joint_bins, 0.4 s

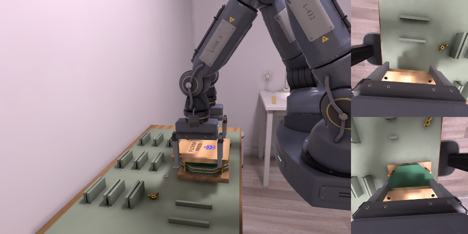R joints -43 46 -23 108 -4 37 -62, 408 -40 931, 1 -1 -100, -100 0 -1, 110. L joints -36 39 -32 114 -1 35 -79, 408 145 933, -1 1 -100, 100 1 -1, 110. Torso joints 573. Base. Camera 299 776 1252, 25 -93 -28, -97 -24 -5

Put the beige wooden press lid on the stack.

146 119 123 141 123 117 110 254 113 143 135 120 135 127 146 254 128 128 128 128
